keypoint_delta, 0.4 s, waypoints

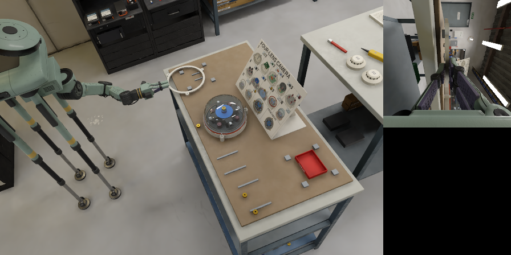R -333 1286 1283, 96 -2 28, -2 -100 -1, 8. Base. Camera 1312, -11 80 59, 99 14 0

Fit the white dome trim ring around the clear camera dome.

R552388439508487458507502458 B500500500
